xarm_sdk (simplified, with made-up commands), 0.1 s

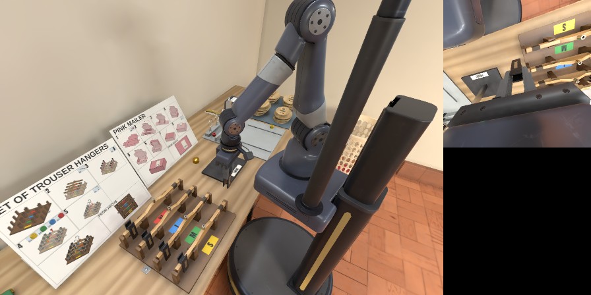R 221 252 199, 1 -1 -100, -27 96 -1, 23. Base. Camera -173 708 776, 55 -58 -60, -71 -71 4
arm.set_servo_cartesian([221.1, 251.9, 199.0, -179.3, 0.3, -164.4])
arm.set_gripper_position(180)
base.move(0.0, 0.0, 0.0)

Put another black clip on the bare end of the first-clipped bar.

arm.set_servo_cartesian([201.7, 299.6, 186.1, -179.9, 0.1, -164.5])
arm.set_gripper_position(1)
